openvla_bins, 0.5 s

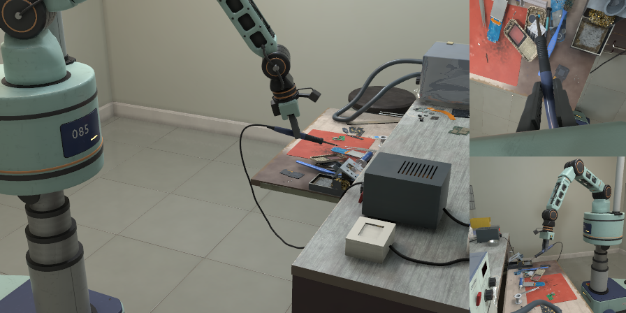R 175 -49 1767, 29 84 45, -3 48 -88, 16. Camera 1490, -2 -92 -40

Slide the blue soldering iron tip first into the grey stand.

119 122 95 128 169 183 0
